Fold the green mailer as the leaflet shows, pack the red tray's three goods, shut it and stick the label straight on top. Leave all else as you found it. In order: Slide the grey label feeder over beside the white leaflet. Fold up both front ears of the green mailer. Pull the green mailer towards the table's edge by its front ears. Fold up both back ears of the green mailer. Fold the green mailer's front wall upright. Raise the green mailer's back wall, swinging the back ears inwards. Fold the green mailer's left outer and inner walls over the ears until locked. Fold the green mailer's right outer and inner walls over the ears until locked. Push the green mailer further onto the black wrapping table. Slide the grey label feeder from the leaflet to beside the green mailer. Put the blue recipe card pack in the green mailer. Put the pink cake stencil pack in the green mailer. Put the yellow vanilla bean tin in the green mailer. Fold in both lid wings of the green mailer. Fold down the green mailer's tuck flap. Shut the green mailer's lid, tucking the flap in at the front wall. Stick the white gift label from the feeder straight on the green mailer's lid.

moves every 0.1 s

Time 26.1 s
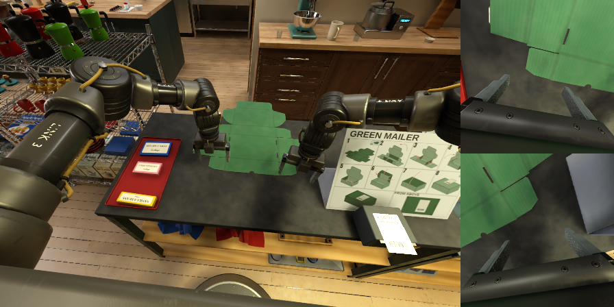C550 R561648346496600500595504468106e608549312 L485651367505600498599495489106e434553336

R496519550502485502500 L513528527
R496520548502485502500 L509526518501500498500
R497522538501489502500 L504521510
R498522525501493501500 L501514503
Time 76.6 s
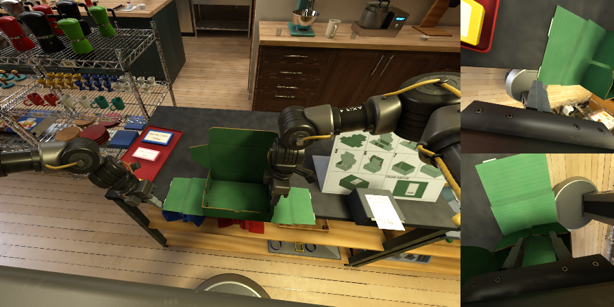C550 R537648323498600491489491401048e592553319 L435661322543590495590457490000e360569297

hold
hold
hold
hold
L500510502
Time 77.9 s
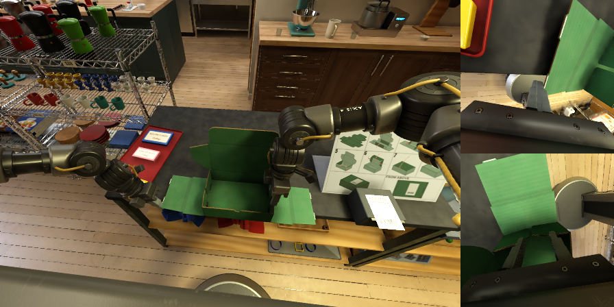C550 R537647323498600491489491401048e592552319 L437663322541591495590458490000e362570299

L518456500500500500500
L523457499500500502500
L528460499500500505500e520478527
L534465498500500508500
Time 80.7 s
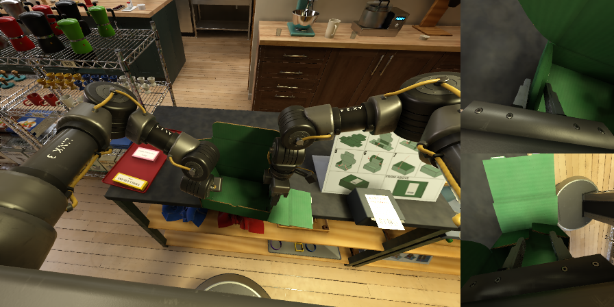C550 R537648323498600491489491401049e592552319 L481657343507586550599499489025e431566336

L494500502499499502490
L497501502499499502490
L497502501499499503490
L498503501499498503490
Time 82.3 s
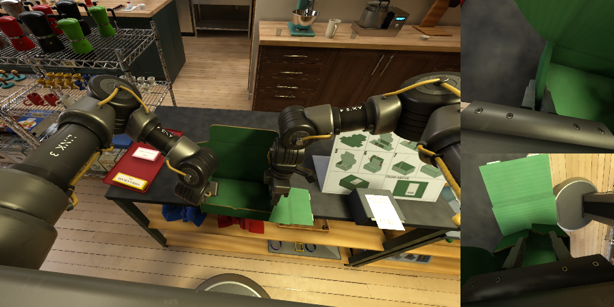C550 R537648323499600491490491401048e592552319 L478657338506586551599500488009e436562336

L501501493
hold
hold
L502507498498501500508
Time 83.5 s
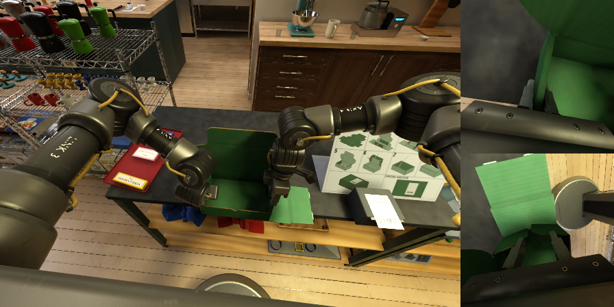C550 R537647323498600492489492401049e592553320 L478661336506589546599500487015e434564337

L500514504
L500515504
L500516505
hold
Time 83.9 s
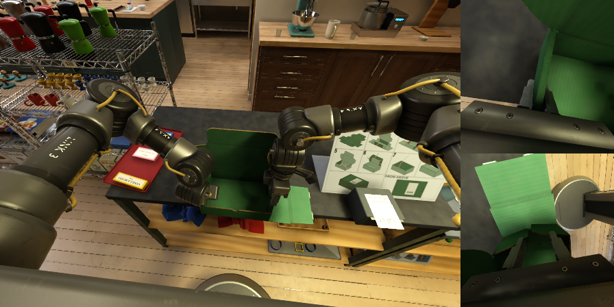C550 R537647323498600493489492401048e592553320 L478661336507589544599500486015e433565337

hold
hold
L499506507
L499499507
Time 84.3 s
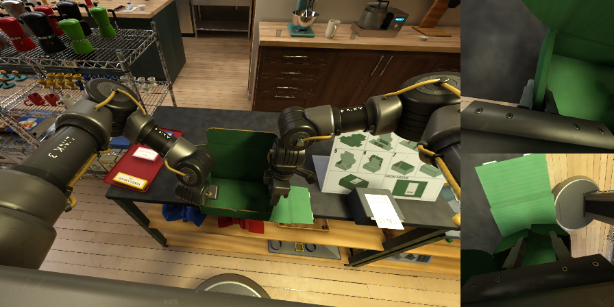C550 R537647323498600492489492401048e592552320 L478661336507589544599499486015e433564337

L499494506
L500491503
L500493501
hold
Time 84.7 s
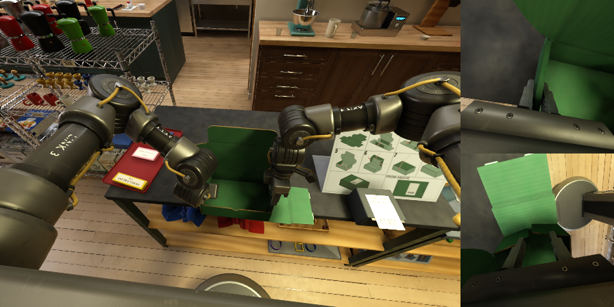C550 R537647323498600491489491401048e592552319 L478657336506587549599500487015e435562336

hold
hold
hold
hold
L501501500
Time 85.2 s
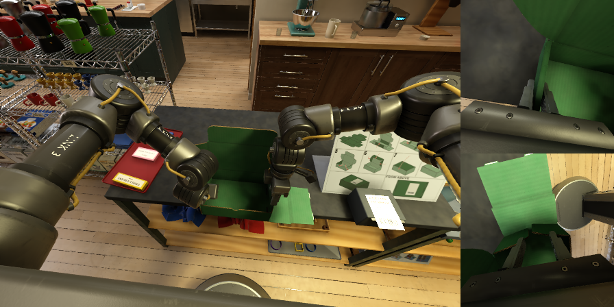C550 R537647323498600491489491401048e592552319 L478657336506587550599500487015e436562336

hold
L501501500
hold
hold
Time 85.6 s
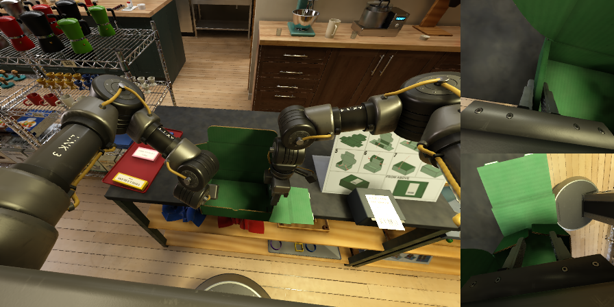C550 R537647323498600491489491401048e592552319 L478658336506587550599500487015e437562336

hold
L500500501500500500485
hold
hold
hold
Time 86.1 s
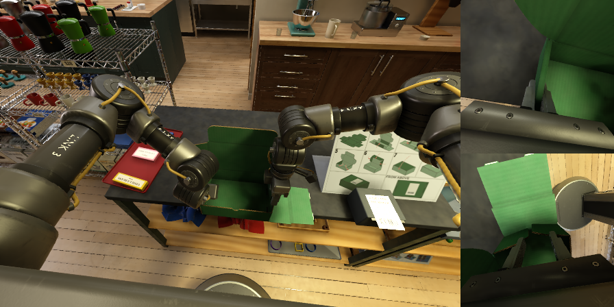C550 R537647323498600491489491401048e592552319 L478658336506587550599500487009e437562336

hold
hold
R498507500
R495507500
R493507500
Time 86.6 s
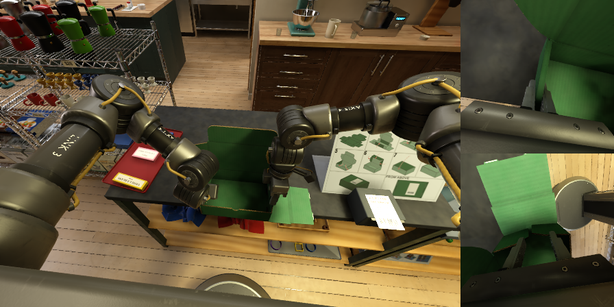C550 R536647323499600491489491401048e591552319 L478658336506587550599500487009e436562336

R492508500
R493508500
hold
R500500499
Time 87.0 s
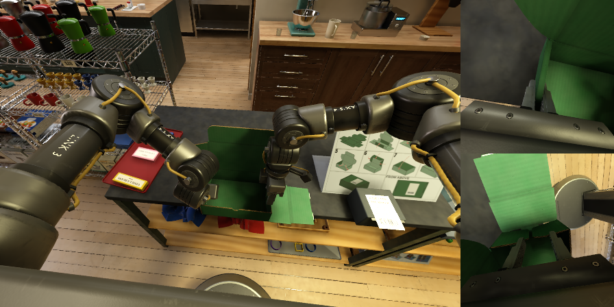C550 R534647323498600491489491401049e589553320 L478658336506587550599500487009e437562336

R501486499
R505479496502493502500
R512484490506480504500
R518493484509471507500e532489489
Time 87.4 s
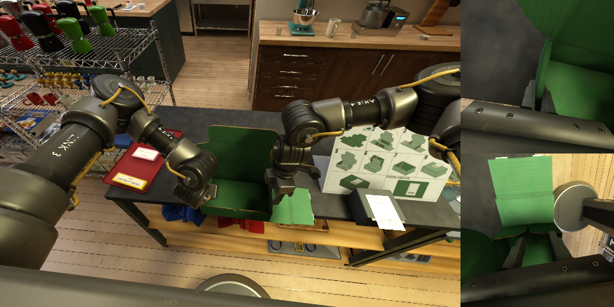C550 R537641320496600496509496400049e594548318 L478658336507587550599500487009e437562336

R521496482510469508500e538495485
R521497483509469508460e541501482
R522500483509468508460
R525504486510468508460 L500501500
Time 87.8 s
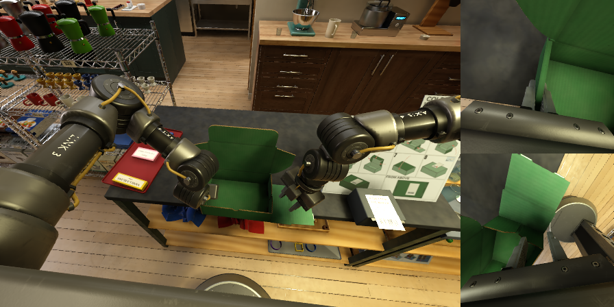C550 R546640312483598506553514416032e612548310 L478658336507587550599500487009e436562336

R528510488510468508461
R532514490510468508500
R536519493510468508500
R538522495510468507500
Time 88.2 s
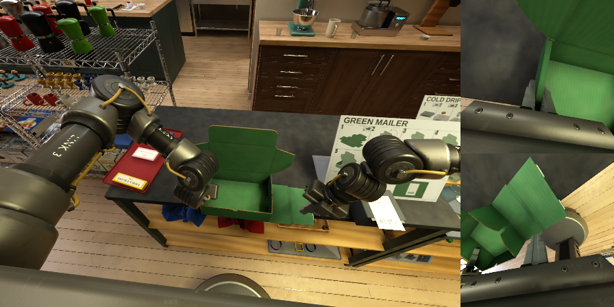C550 R561647309468594509582532452000e635557290 L478658336507587550599500487009e436562336

R537523495509469507500e537513451
R533524495508473506500
R526524497506481505500
R518522497504489503500
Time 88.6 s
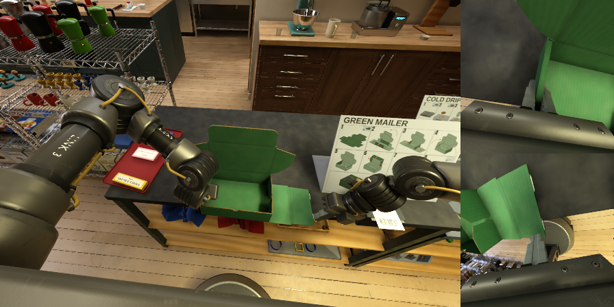C550 R574657307458591505590542486000e647563274 L478658336507587550599500487009e436563336

R511517499
R504510500
hold
R500501500
hold
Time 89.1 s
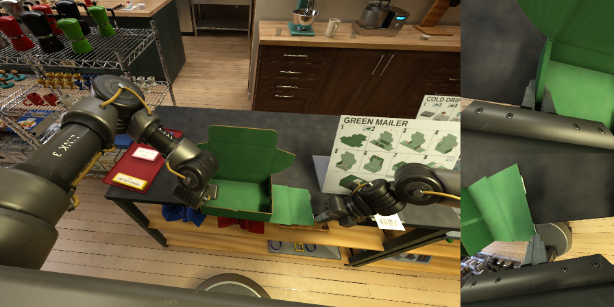C550 R576661307458590505590543488000e648565271 L478658336507587550599500487009e436562336

hold
R500509499
R501518498
R501521498
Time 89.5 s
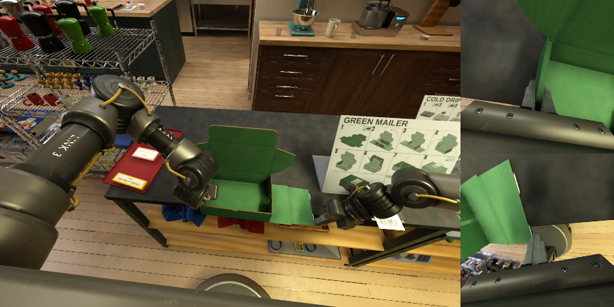C550 R576665306457590506590543489000e647568272 L478658336507586550599500487009e436563336

R500518499500501500500
R496513500
R493499502
R493482501
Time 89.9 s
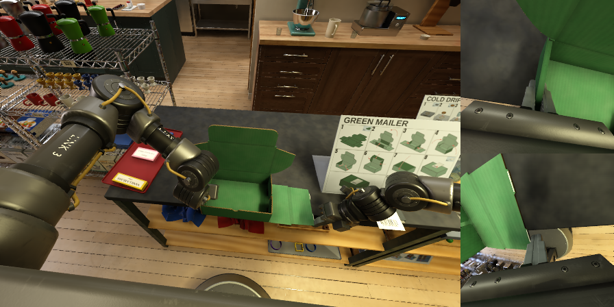C550 R574668306458591505590542487000e646570273 L478658336506587550599500487009e436562336

R494468500
R489458501e502477503
R484455503e498474509
R478456504499500497500
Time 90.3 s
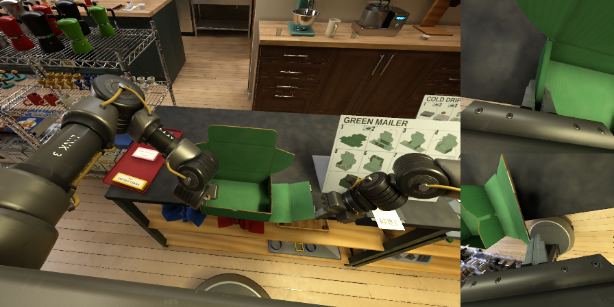C550 R570651307459591506590542487000e647562274 L478658336506587550599501487009e436562336

R472460504499500494500
R467465504499499492500
R462469505499499491500
R459476505498500489500
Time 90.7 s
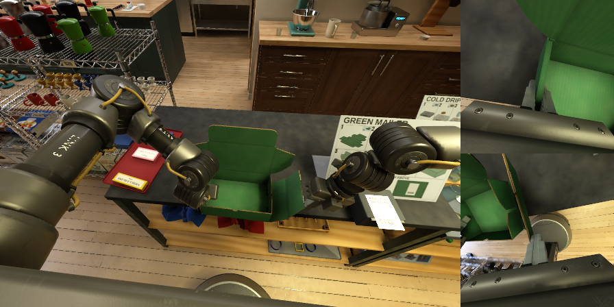C550 R555636309470595504594530487000e635551291 L478658336506587550599500487009e436563336

R458482505498500487500
R459489505498500486500e425472551
R462495506499500487512e427478540
R470499508501500493500e450491524
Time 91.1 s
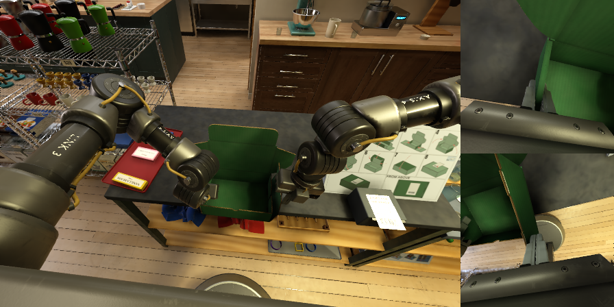C550 R539632311488599502598512487007e606540312 L478657336506587550599500487009e437562336

R478503511504500500534e477502511
R486511514508500505500e495512504
R490518517512499506530
R494522520514499505500
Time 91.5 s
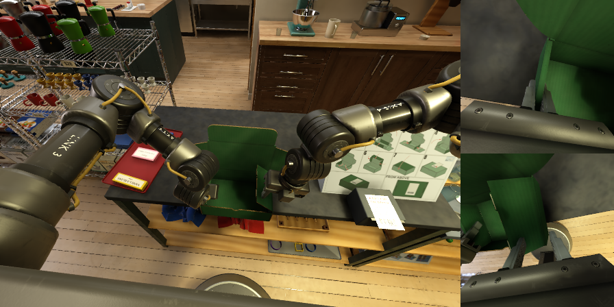C550 R533638318483597515598519490055e600544315 L478658336506587550599500488009e436562336

R497524522514500503518
R501525522514500500500
R502527522514501497494
R502526521513502493500
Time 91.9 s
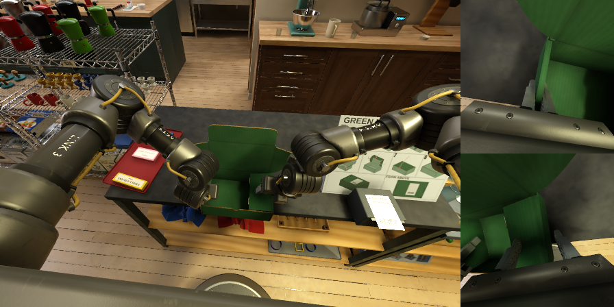C550 R533649327484593534598520493061e600556316 L478658336506587550599500488009e436562336

R500524519511503490488
R501519518510504489500
R504515516509505488496
R506511513507505490500
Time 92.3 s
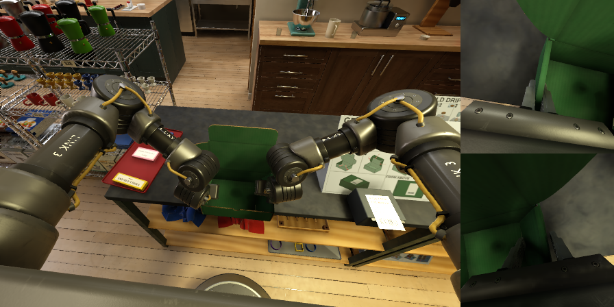C550 R534656334500588547599505489050e585562320 L478658336506587550599500488009e437562336

R507507511505504492491
R507504507
R507501503501501498489
R507500500
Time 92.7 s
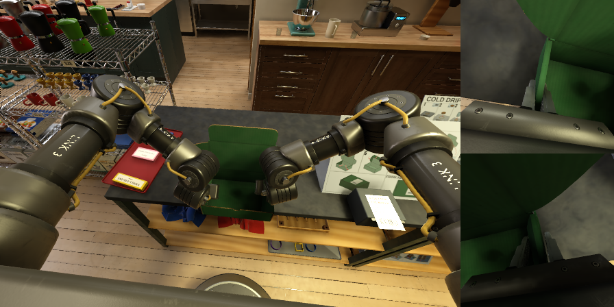C550 R537658336506587549599500486031e579563321 L478658336507587550599500487009e437562336

R506498499500500500491
hold
R505498500500500499490
R504499500500500498490
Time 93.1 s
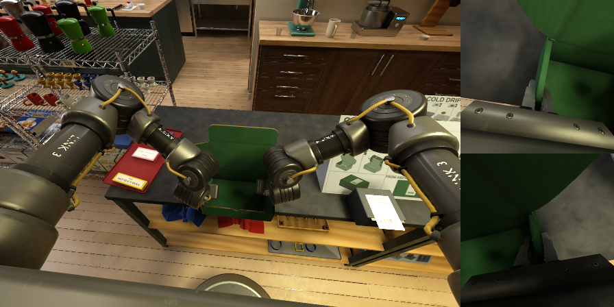C550 R537657336505587550599502487018e581562320 L479658336507587550599499487009e436563336

R503500500500500498490
R502501501500500498491
R502501500499500498493
R501500500499501499495
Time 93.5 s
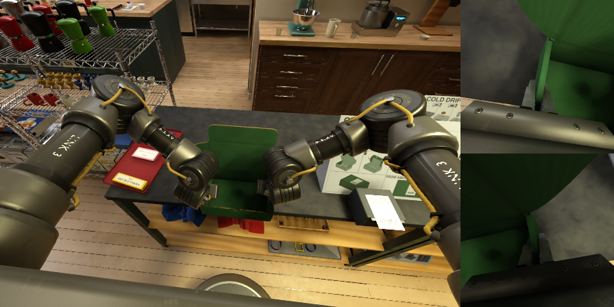C550 R538657336506587550599501487009e581562320 L478658336507587550599500487009e437562336

R501500500499501499495
hold
R500501500500501500508
R500506500
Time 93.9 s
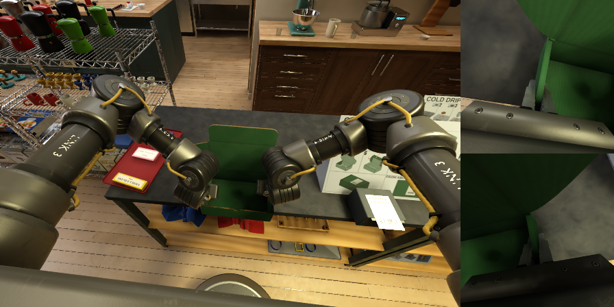C550 R538657336506586550599500487009e581563321 L478658336506587550599500487009e437563336

R500511500e499507500
R500515500e499509500
R501516500
R501515500499500500508
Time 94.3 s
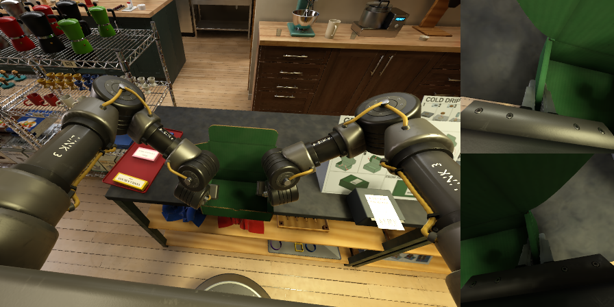C550 R538659337506587549599500487010e581564321 L478658336506587550599500488009e437563336

R501515501500501500510
R502514501501501500505
hold
R501512503
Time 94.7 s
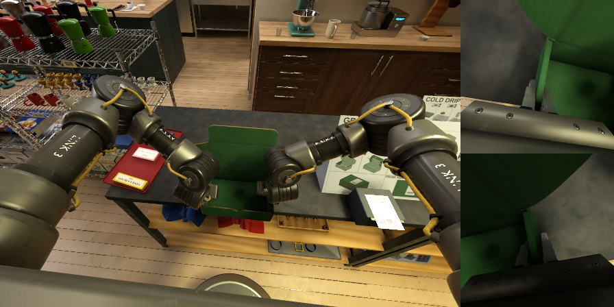C550 R538661336506589545599500487015e582564321 L478658336506586550599500488009e437563337

R501513504
R502515504
R502515504
R502515504
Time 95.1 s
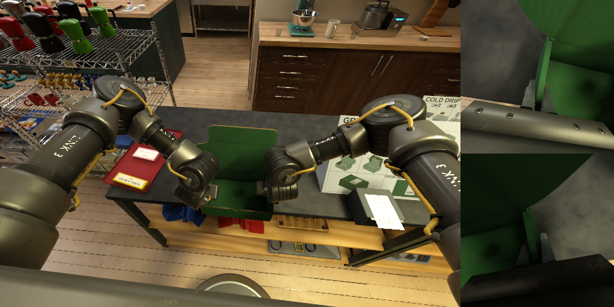C550 R538661336505590544599501487015e583565321 L478658336506586550599500488009e437563337

hold
hold
R502506505508501498507
R502495503
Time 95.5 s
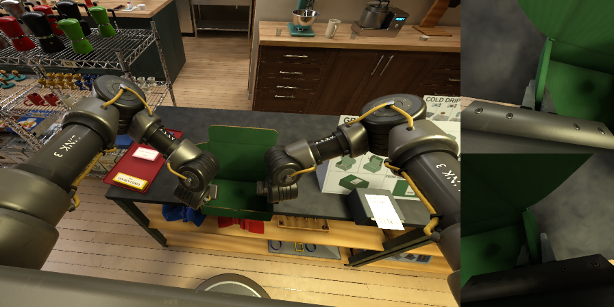C550 R538660336506589545599500487015e583564320 L478658336506586550599500488009e437563336

R500475493507501499500e476474507
R499456481e462446508
R506449474502504501500e468437503
R518456473498509503538e489443496 L499501502
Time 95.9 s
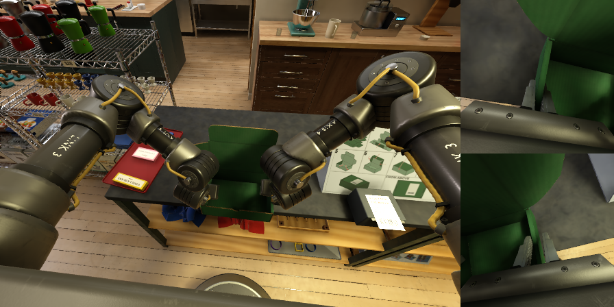C550 R540643327506588548598502483029e573546322 L479658336507587549599500486009e437563336

R538472477493516506500e530459491 L499501516e487496500
R554486482490521509500e568478484 L500501532
R560493484489524511500e590489474 L500501540500499500500
R560494483489525511500e594493463 L499501540
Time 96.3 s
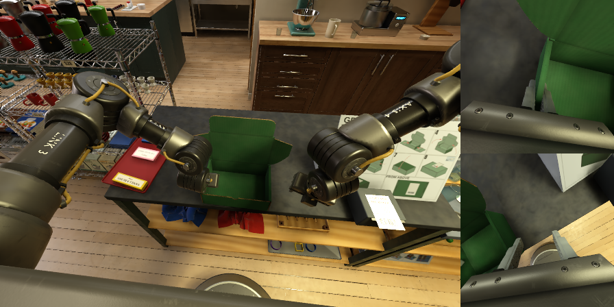C550 R561636319507594533587511452060e596534315 L478657348506587550599500487009e429561336

R559494484489525511500e595504450 L497501540500498500500
R558495487490524509500e588510442 L497501539
R560498492492524507500e570509441 L497501535
R561500496494523506500 L498501530
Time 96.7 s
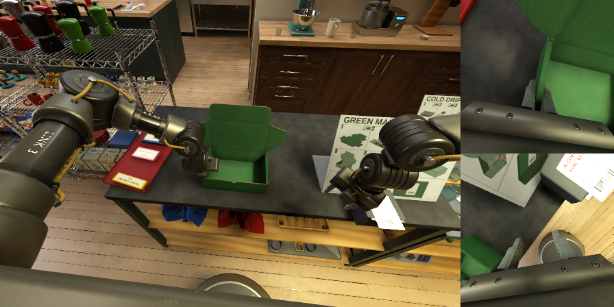C550 R587635314503598519562513423060e633536291 L477657364506587550599500488009e423559336

R560501498494523504500e546514445 L498501522500499500500
R560501499495523503500 L499501513500499500513
R561502500495523502500 L499501506
R561502501495522502500
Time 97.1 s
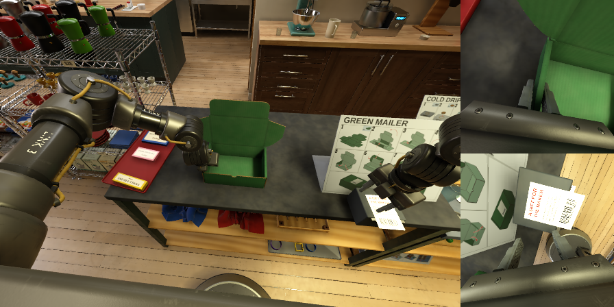C550 R613635313503599510532508406060e649542269 L477658369505587550599500489022e423560336

R561502501495522502500
R560502501495522502500e509504479 L500496498
R560504500495523502500e505502487 L499477487
R555510500496521502500 L496458477499499499500
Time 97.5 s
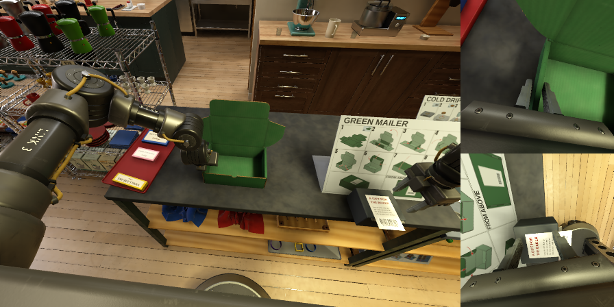C550 R640637313500600502499502400060e654544258 L476651365506587550599500489022e422557335

R536529500497513501500 L487454476495492497500
R516547500499506500500e498524510 L476461480491484495500
R502549501 L466476490487476493500
R496542501 L460488497484471492500
